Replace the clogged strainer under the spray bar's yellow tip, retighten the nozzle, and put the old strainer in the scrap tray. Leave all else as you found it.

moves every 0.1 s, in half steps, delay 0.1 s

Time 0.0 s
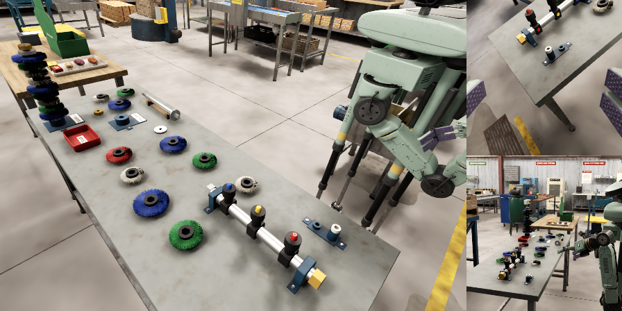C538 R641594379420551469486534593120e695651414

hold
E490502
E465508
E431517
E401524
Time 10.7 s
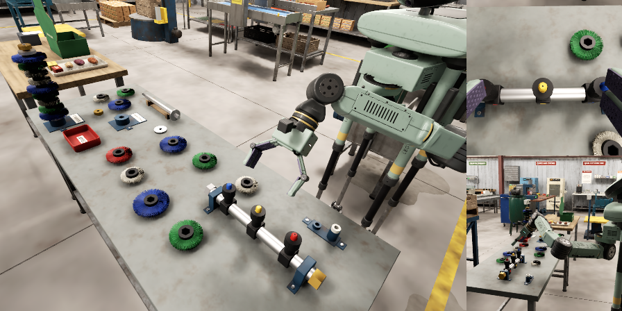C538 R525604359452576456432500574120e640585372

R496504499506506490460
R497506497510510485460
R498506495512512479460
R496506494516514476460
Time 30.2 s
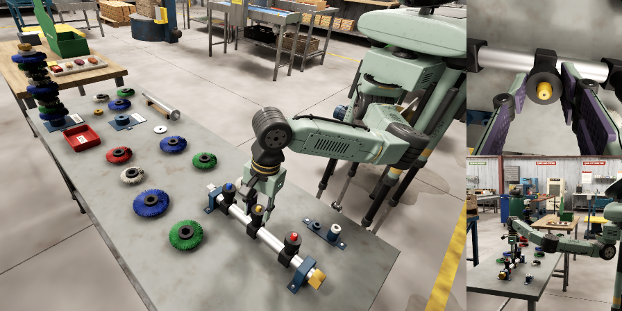C538 R522627355500600500415500553036e607587375

R500494500499388502500e502488501
R500494500500388500500
R500494500500388500500
R500494500499386502500e504492500
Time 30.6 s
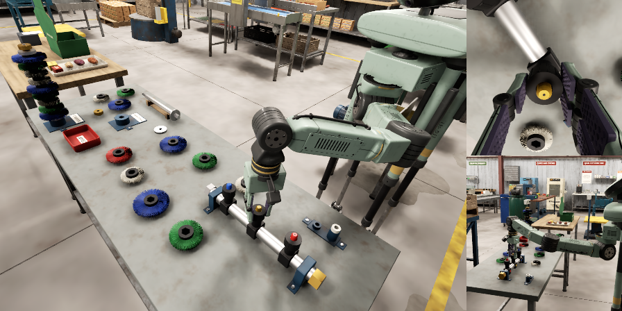C538 R522627355500600500407500462036e607586375

R500494500500388500500
R500494500500388500500e501488503
R500494500498386499500
R500494500498386499500
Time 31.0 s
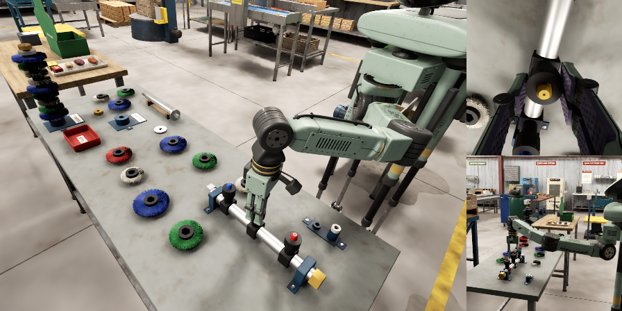C538 R522627355500600500464500407036e608584376

R500494500500384500500e499488502
R500496500500386500500
R500496500500386500500
R500496500500388500500e501488503
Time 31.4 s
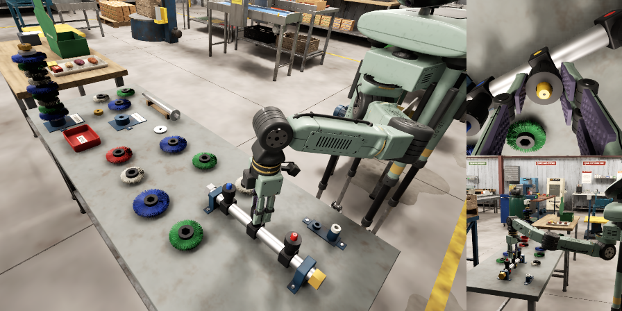C538 R522627355500600500546500411036e608583376

R500496500500388500500
R500496500500388500500
R500496500500388500500e501486503
R501496498500388500500
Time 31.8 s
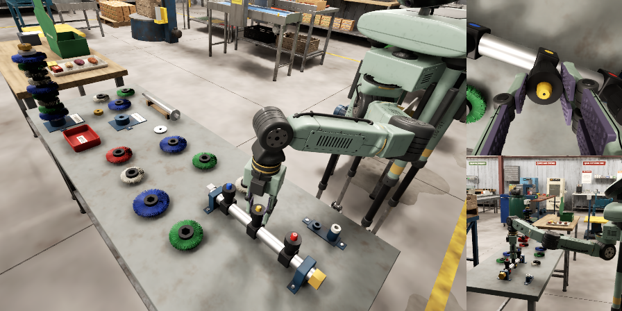C538 R522627355500600500593500464036e608582376

R501496498500386500500
R501496498500386500500e499486504
R500496500500386500500
R501496498500388500500e499484504
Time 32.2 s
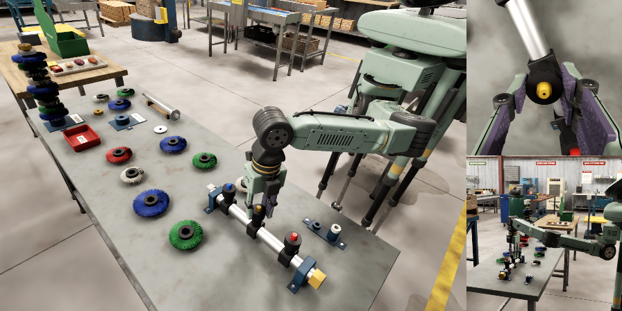C538 R522627355500600500589500545036e609579377

R501496498500388500500
R501496498500386500500
R501496498500392500511e498484506
R500496500500432500500
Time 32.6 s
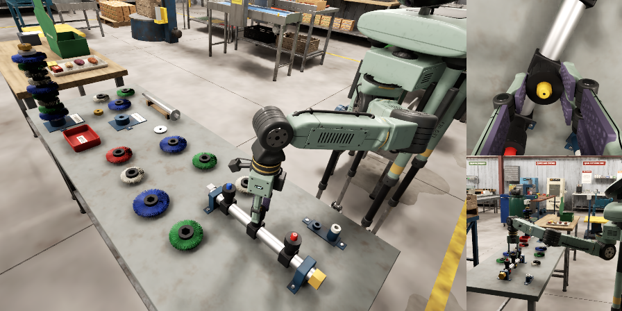C538 R522627355500600500528500596036e609577377

hold
hold
hold
hold
hold
